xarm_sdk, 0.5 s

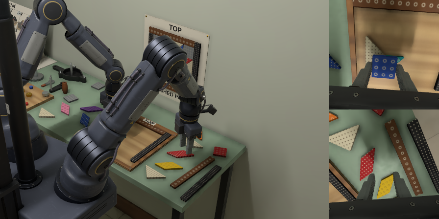R 441 -277 74, 0 1 -100, -45 -89 -1, 36. L 400 30 66, 0 1 -100, -2 -100 -1, 48. Camera -583 -902 991, 69 49 -54, 61 -79 5
right.set_servo_cartesian([440.7, -277.1, 74.4, -179.6, 0.2, -26.7])
right.set_gripper_position(280)
left.set_servo_cartesian([400.0, 30.3, 65.7, -179.6, -0.3, -1.3])
left.set_gripper_position(374)

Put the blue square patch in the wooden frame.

right.set_servo_cartesian([408.0, -376.6, 93.1, -180.0, 0.3, -2.7])
left.set_servo_cartesian([343.3, -85.0, 45.4, -179.6, 0.2, -0.3])
left.set_gripper_position(341)
